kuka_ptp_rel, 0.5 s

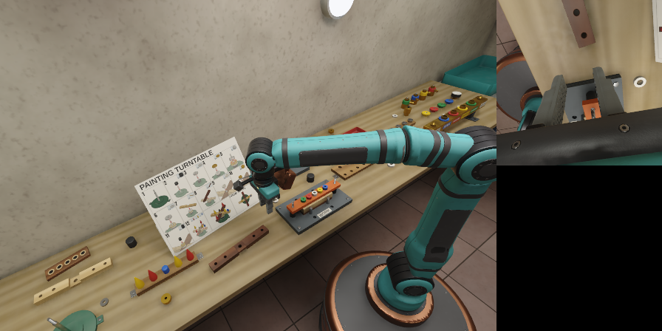R joints -103 -4 100 0 85 141, -61 537 156, 0 0 -100, 61 79 0, 33. Base. Camera -616 309 840, 69 34 -64, 36 -93 -11

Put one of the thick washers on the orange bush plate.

PTP_REL {A1 0.01, A2 -0.06, A3 0.03, A4 0.01, A5 0.01, A6 -0.01}
SET_base({forward -116.5, left 89.7, turn_left 0.05})
